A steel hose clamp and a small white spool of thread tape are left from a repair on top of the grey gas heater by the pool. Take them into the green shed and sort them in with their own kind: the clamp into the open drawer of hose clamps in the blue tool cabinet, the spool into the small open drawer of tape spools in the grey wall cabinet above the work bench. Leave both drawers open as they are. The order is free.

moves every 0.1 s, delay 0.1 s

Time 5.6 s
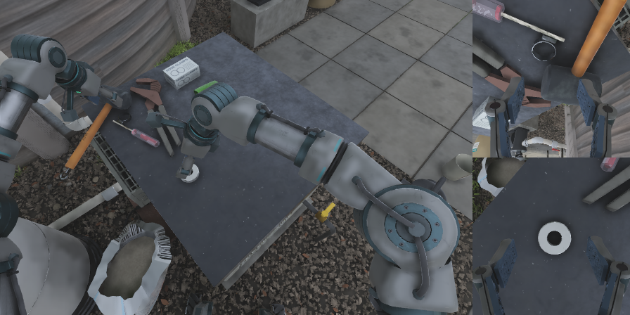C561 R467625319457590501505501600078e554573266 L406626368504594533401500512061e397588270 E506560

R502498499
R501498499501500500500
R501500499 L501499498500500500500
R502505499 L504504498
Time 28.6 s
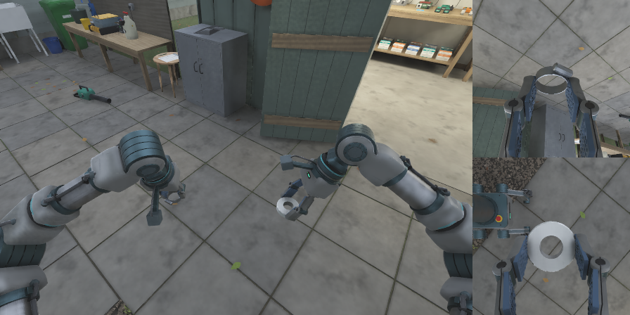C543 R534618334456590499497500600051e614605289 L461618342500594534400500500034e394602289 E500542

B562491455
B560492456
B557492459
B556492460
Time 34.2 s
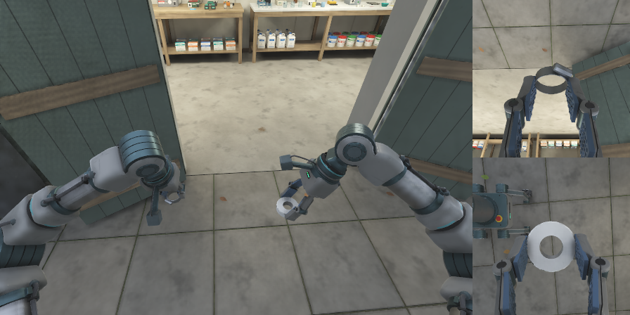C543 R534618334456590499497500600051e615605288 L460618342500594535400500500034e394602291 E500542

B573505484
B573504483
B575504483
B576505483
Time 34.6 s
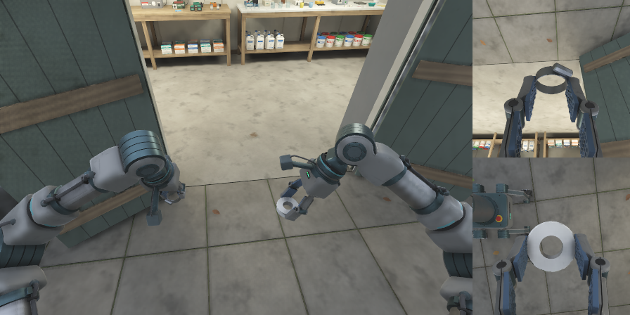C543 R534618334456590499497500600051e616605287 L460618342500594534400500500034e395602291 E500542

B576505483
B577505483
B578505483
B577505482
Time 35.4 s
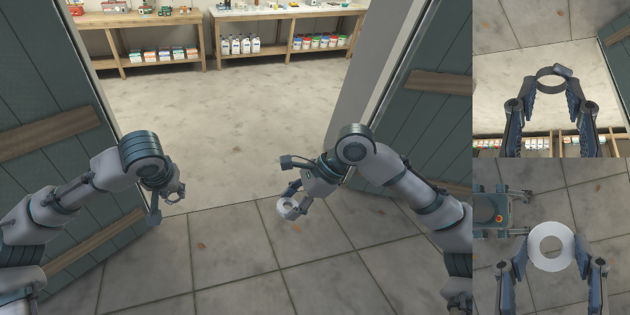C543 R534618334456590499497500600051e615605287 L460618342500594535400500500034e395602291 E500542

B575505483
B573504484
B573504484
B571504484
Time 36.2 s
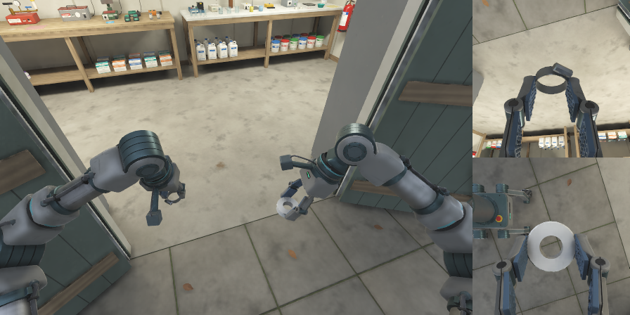C543 R534618334456590499497500600051e615605288 L460618342500594535400500500034e394602291 E500542

B560504486
B558504487
B556503488
B554503488
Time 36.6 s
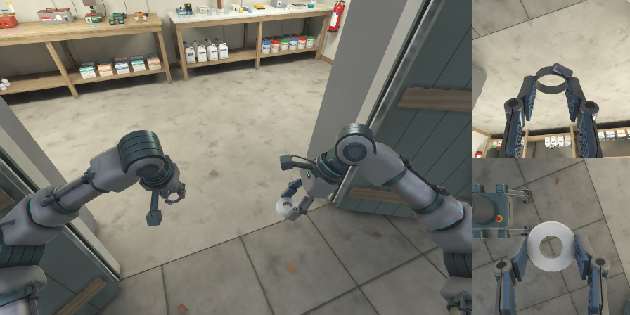C543 R534618334456590499497500600051e615605288 L460618342500594534400500500034e394602292 E500542

B551504488
B547504489
B544503490
B541502491
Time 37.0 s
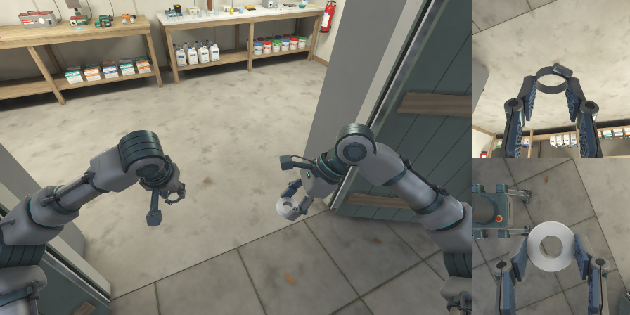C543 R534618334456590498497500600051e615605288 L460618342500594534400500500034e394602292 E500542

B539502491
B536503492
B531503493
B528502494
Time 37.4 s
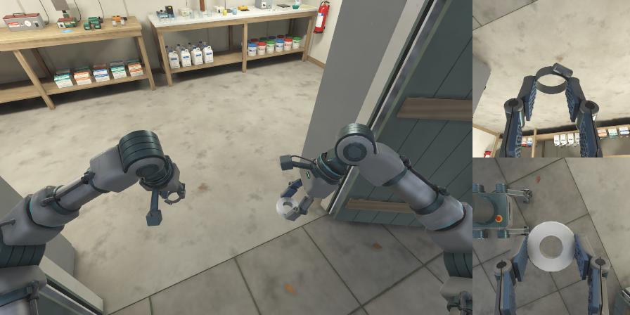C543 R534618334456590498497500600051e615605289 L460618342500594534400500500034e394602293 E500542

B525501494
B522501495
B518501496
B514501497
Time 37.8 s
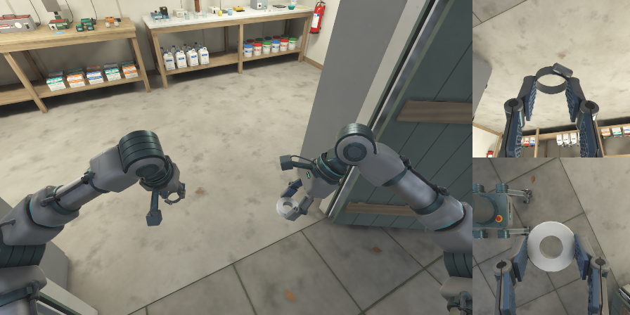C543 R534618334456590499497500600051e615605289 L460618342500594534400500500034e394602294 E500542

B510501498
B507501498
hold
hold
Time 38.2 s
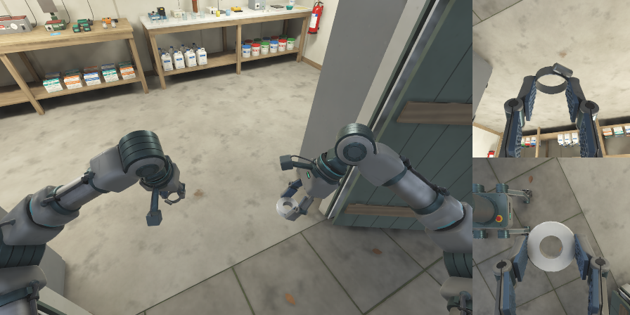C543 R534618334456590499497500600051e615605290 L460618342500594535400500500034e394602295 E500542

hold
hold
hold
hold
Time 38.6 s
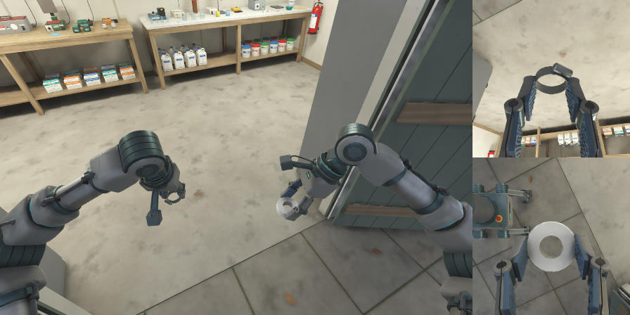C543 R534618334456590499497500600051e615605291 L460618342500594535400500500034e394602296 E500542

B502500501
B509498505
B519496511
B531495518
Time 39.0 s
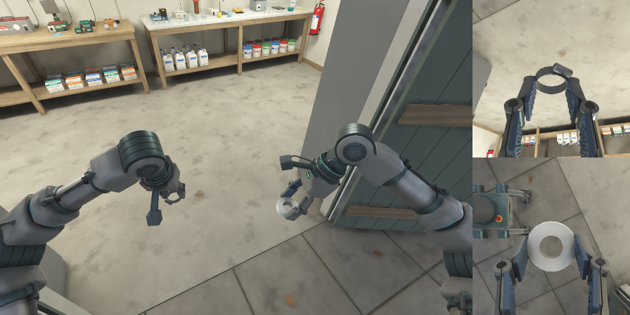C542 R534618335456590499497499600051e616605291 L460617343500594535400500500034e395602296 E500542

B542494524
B551492529
B557491534
B562491537
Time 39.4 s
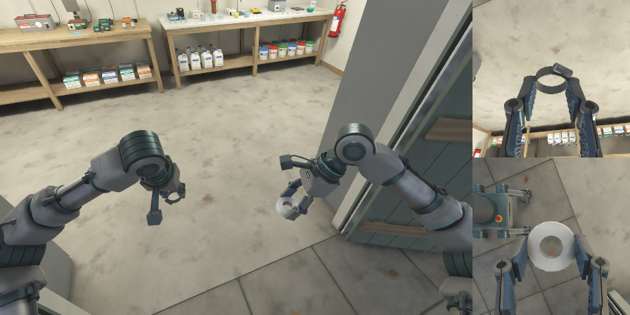C543 R534618335456590499497500600051e616605287 L460618343500594535400500500034e395602294 E500542

B564491537
B565490538
B564490537
B560491535
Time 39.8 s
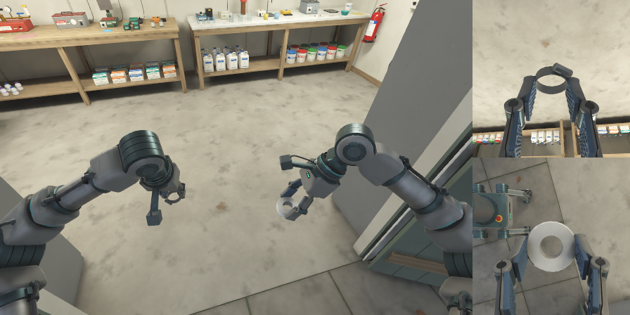C543 R534618334456590498497500600051e615605286 L460618342500594535400500500034e394602293 E500542

B555492532
B546493527
B537494522
B526496515
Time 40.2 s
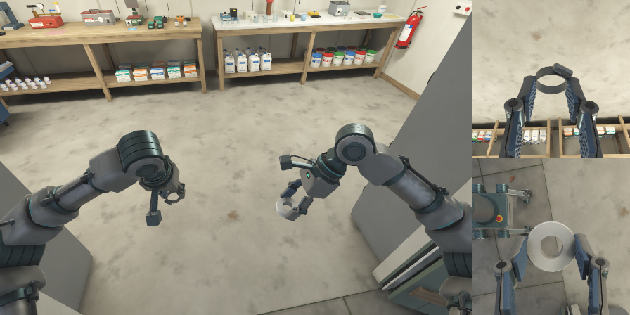C543 R533618334456590498497500600051e615605287 L460618342500594534400500500034e394602293 E500542

B514497508
B505499503
B504500501
B508500500
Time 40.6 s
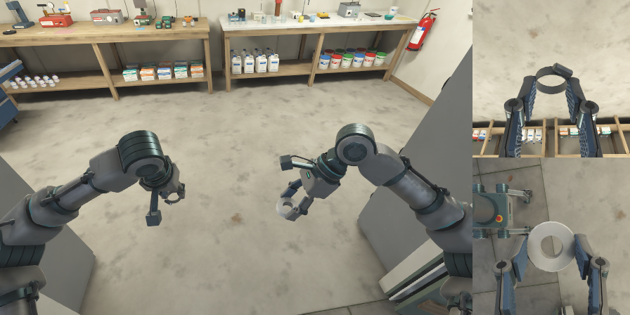C543 R534618334456590499497500600051e615605290 L460618342500594534400500500034e394602295 E500542

B513500500
B517501501
B522501502
B528501502
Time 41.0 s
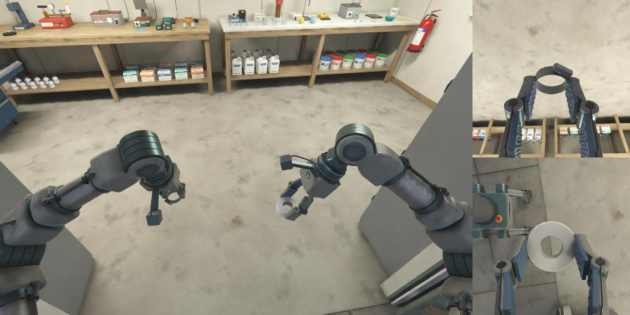C543 R534618334456590499497500600051e615605289 L460618342500594534400500500034e394602294 E500542

B532501502
B536501502
B540501503
B545501503
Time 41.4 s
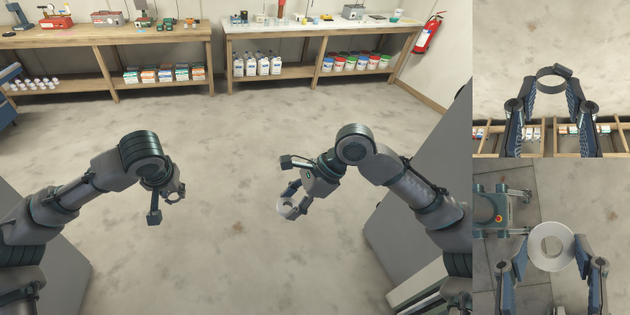C543 R534618334456590499497500600051e615605289 L460618342500594535400500500034e395602294 E500542

B547501503
B551502503
B555502504
B559502504
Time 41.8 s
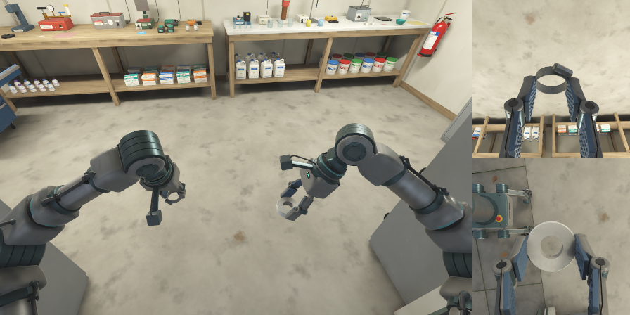C543 R534618334456590499497500600051e615605288 L460618343500594535400500500034e394602293 E500542

B560502504
B564502504
B567502504
B568502505
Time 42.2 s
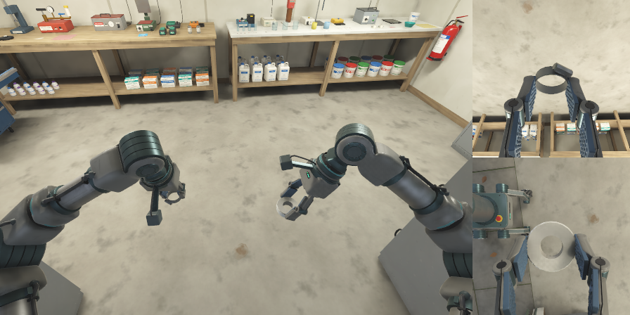C543 R534618334456590499497500600051e615605287 L460618342500594535400500500034e395602292 E500542

B569502505
B571502505
B573502505
B575502505
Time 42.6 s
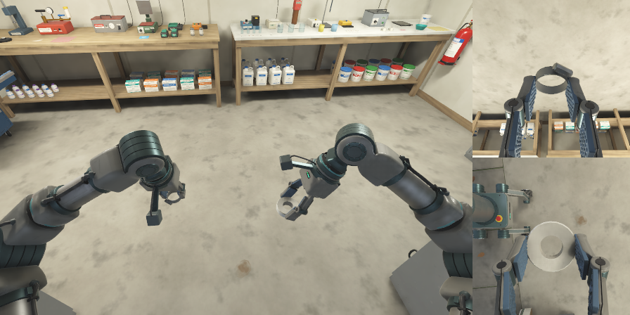C543 R534618334456590499497500600051e615605287 L460618342500594535400500500034e395602292 E500542

B575502504
B575502505
B576503505
B575503505
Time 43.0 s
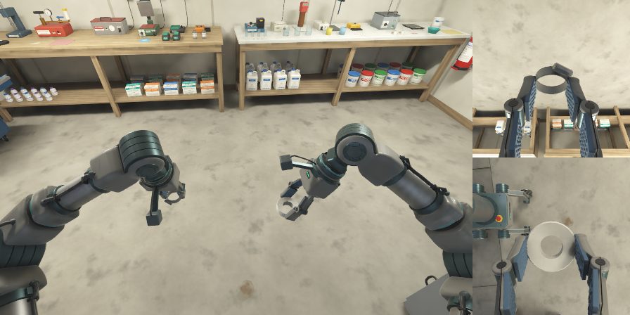C543 R534618334456590499497500600051e615605286 L460618342500594535400500500034e394602292 E500542

B576502505
B575502505
B573502505
B573502505
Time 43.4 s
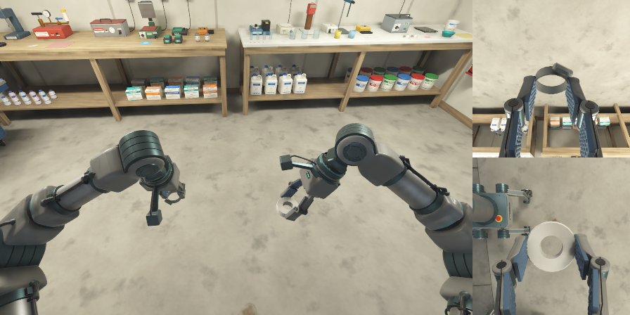C543 R534618334456590498497500600051e615605286 L460618342500594534400500500034e395602291 E500542

B570502505
B569502504
B566502504
B564502504
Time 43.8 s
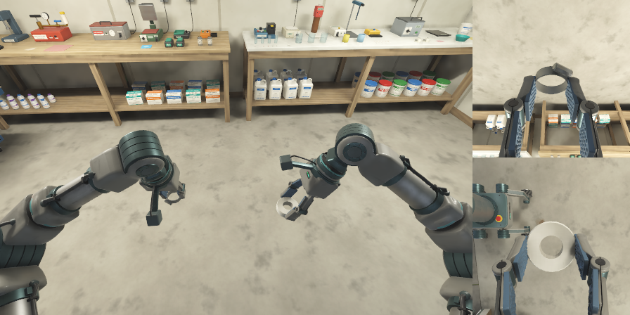C543 R534618334456590499497500600051e615605287 L460618342500594534400500500034e394602291 E500542

B561502504
B559502504
B556502504
B552502504
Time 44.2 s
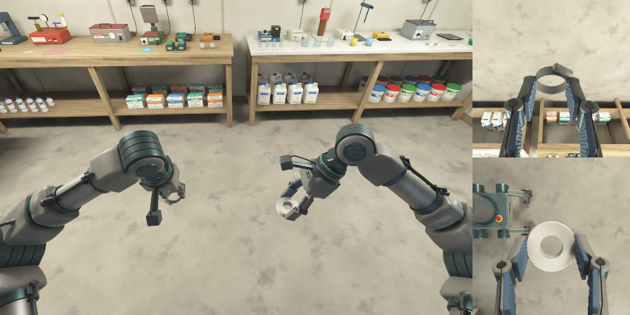C543 R534618334456590499497500600051e615605287 L460618342500594535400500500034e394602292 E500542

B549501503
B545501503
B541501503
B537501502
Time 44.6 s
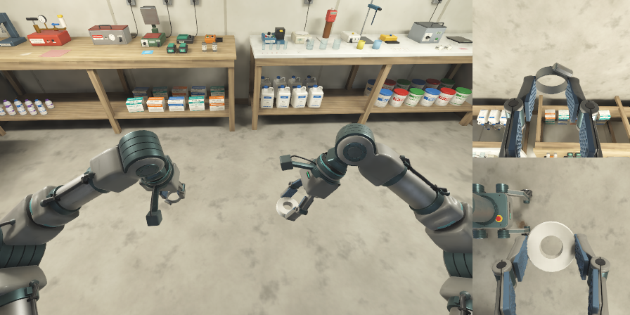C543 R534618334456590498497500600051e615605288 L460618342500594534400500500034e395602293 E500542

B533501502
B528501502
B524501502
B519500501
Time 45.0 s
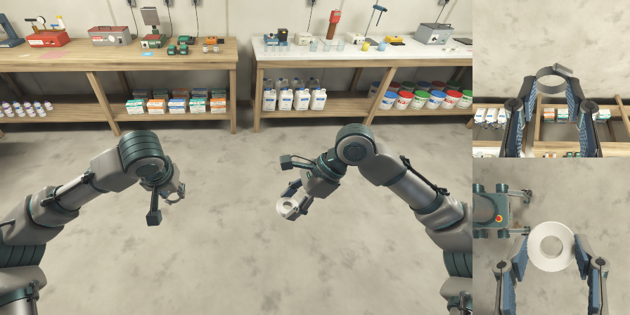C543 R534618334456590498497500600051e615605289 L460618342500594534400500500034e394602294 E500542

B514500501
B510500501
B506500500
hold
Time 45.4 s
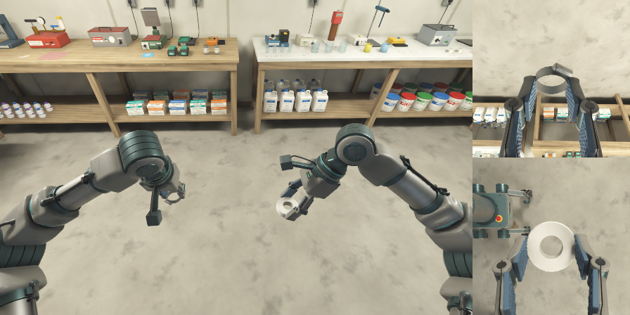C543 R534618334456590499497500600051e615605290 L460618342500594534400500500034e394602295 E500542

B503501501
B507502503
B511502504
B514502505
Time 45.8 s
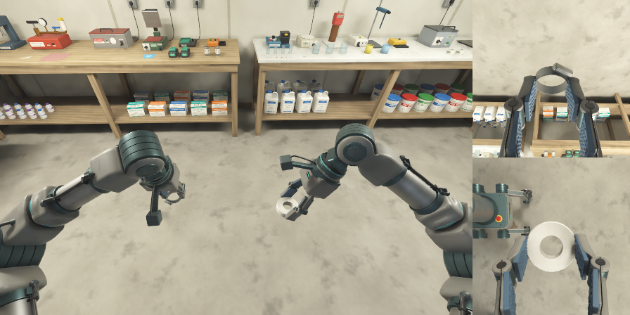C543 R534618334456590499497500600051e615605291 L460617343500594535400500500034e394602296 E500542

B518503507
B522503508
B525504509
B528504511
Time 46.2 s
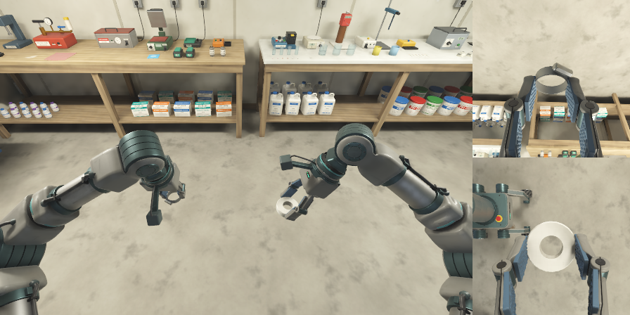C543 R534618334456590499497500600051e615605290 L460618342500594535400500500034e395602295 E500542

B532505512
B535506513
B539507514
B542507515
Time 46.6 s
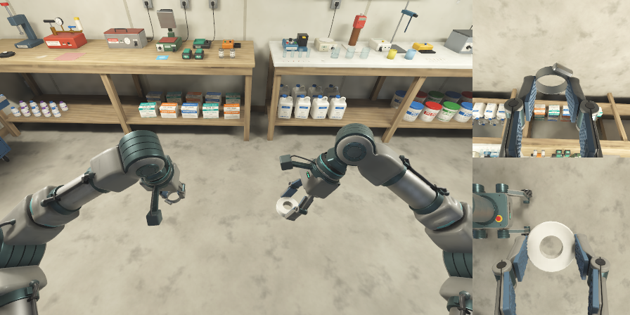C543 R534618334456590499497500600051e615605288 L460618342500594535400500500034e395602294 E500542

B545507517
B547508518
B550508519
B554509520
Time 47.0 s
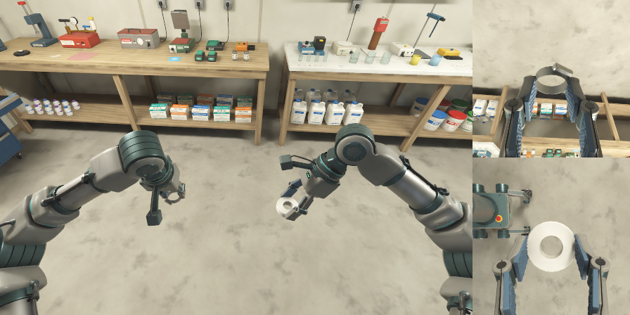C543 R534618334456590499497500600051e616605287 L460618342500594535400500500034e395602294 E500542

B555509520
B558510521
B560510523
B563511524
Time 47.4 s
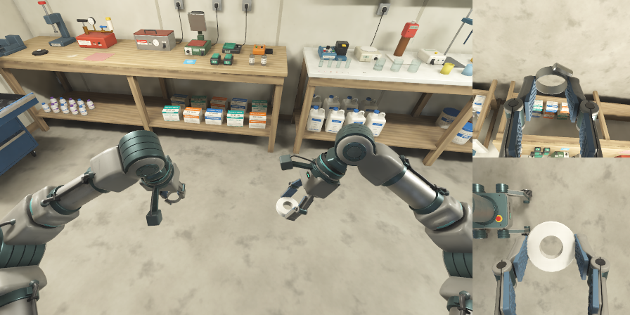C543 R533618334456590499497500600051e616605287 L460618342500594535400500500034e395602293 E500542

B565511524
B566511524
B569512525
B570512526
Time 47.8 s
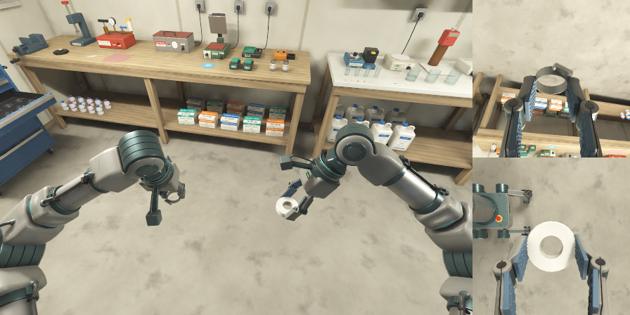C543 R533618334456590499497500600051e616605286 L460618342500594535400500500034e395602293 E500542

B572512527
B572513527
B574513527
B574513528
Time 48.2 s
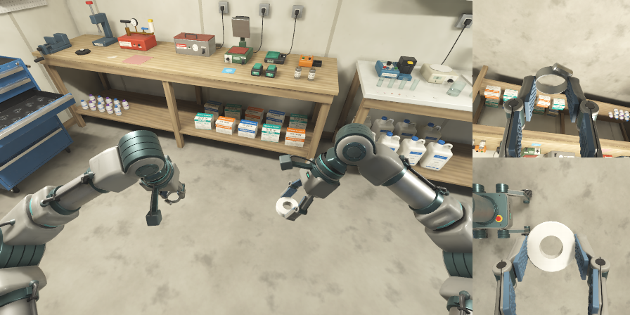C543 R533618334456590499497500600051e616605286 L460618342500594535400500500034e395602292 E500542

B574513528
B575513528
B576513528
B577514528
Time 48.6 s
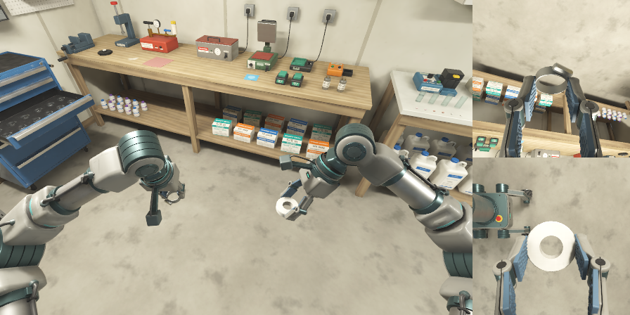C543 R533618334456590499497500600051e616605286 L460618342500594535400500500034e395602292 E500542

B576514528
B575513528
B574513528
B575513528
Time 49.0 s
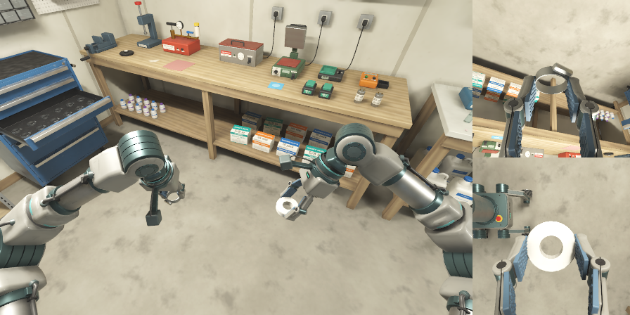C543 R533618334456590498497500600051e616605285 L460618342500594534400500500034e395602292 E500542

B575513528
B573512527
B572513527
B570512526
